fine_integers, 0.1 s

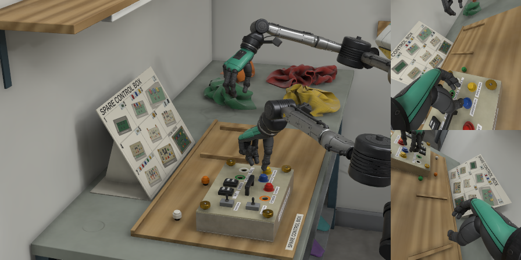R 661 -198 186, 0 -1 -100, 54 84 -1, 37, tips 15 21 124, 23 72 125, 6 73 125, -10 40 66, -21 39 60. L 506 183 118, -1 0 -100, -76 65 0, 29, tips 15 -25 125, 24 -69 126, 7 -69 126, -10 -40 66, -21 -39 59. Base. Camera 161 1782 898, 29 -88 -38, -95 -31 -2
66148,-19845,18589,8871,30137,-100,3666,1492,2096,12398,2347,7247,12547,629,7277,12505,-981,4013,6586,-2135,3892,5959,50642,18345,11818,13190,-28450,-21,2883,1535,-2528,12456,2404,-6888,12557,665,-6933,12560,-983,-4014,6593,-2103,-3937,5941,0,0,0

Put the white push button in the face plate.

66205,-19828,18480,8870,30134,-92,3683,1504,2090,12400,2344,7253,12545,626,7329,12504,-996,4025,6572,-2088,3902,5905,50774,18358,11875,13194,-28452,-2,3152,1509,-2400,12454,2404,-7088,12557,665,-7033,12560,-990,-4008,6549,-2144,-3938,5875,6,6,1
